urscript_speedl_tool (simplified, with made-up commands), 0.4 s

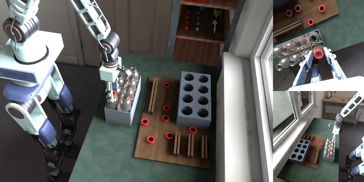R -92 917 801, 0 100 0, -29 0 -96, 46. Base. Camera 1101, 1 75 66, 100 -1 0

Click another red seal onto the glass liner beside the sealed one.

speedl(in_tool([0.022, 0.007, -0.113, 0.00, 0.00, 0.00]), a=5)
rq_move(156)
set_base([0.000, 0.000, 0.000])
